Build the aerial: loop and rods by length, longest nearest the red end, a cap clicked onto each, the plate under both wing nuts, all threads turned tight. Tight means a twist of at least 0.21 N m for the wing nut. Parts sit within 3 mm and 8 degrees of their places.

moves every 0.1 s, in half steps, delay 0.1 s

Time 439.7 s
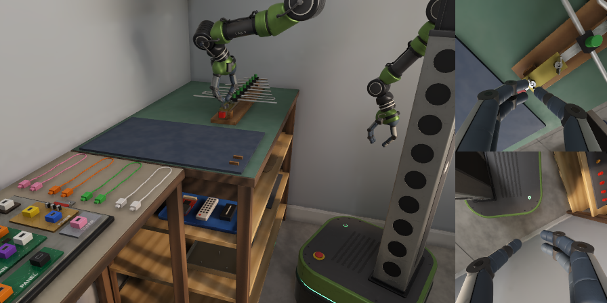C526 R661654587491599508425488565030t500476646i512523647m488523647e685521566 L496598563500600499584501554008t500513646i512488646m488488646e555515518

L504498499502440501500
L502498499500466500500
hold
hold
L502500499
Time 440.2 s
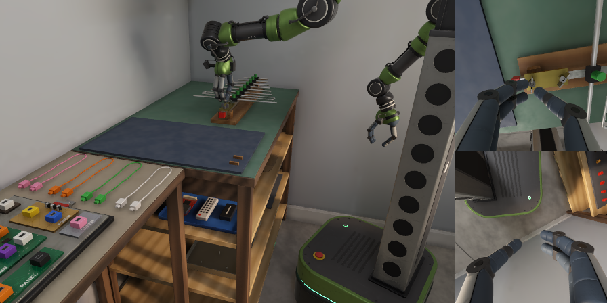C526 R661654588491599508425488565030t500476646i512523647m488523647e685521566 L496598563500600500553500585008t500513646i512488646m488488646e563519514

hold
L502500499
L502510501501494502500
L502520501501488502500
L502524501
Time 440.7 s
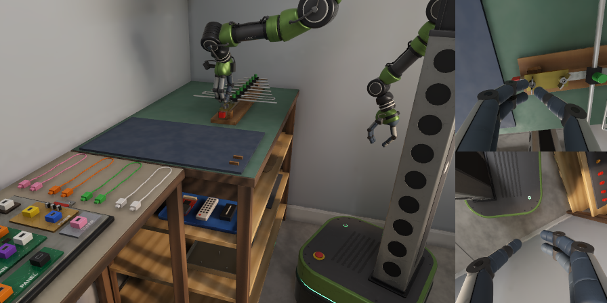C526 R661654587491599508425488565030t500476646i512523647m488523647e685521566 L496599563500600500552500586008t500513646i512488646m488488646e563519514

L502520501500494500500t500495500i500504500m500503500
L500514500i500505500m500504500
Lt500495500m500504500
Lt500495500i500505500m500504500
Lt500499500i500504500m500505500
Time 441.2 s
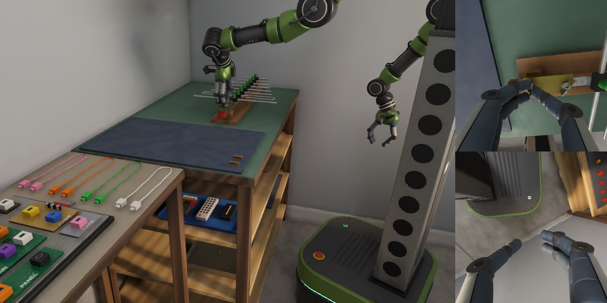C526 R661654588491599508425488565030t500476646i512523647m488523647e685521566 L496603563500600500548500588000t500509646i512492647m488492647e562519514

L502502499499502502500t500491495i500506497m500506497
L501502498499506502500t500483490i500513493m500513493
L502502499500514500500t500477486i500517490m500517490
L501500498500526500500i500517491
L501500498500552500500m500516492
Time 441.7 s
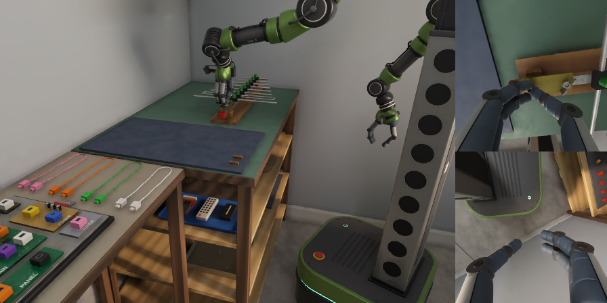C526 R661654588491599508425488565030t500476646i512523647m488523647e685521566 L496603563499600500553500585000t500507644i512493646m488494646e562518514

L501500498498576501500
L500500500498594501500i500518491
L500500500498600499500
L500500500498602499500
L500500500498602499500
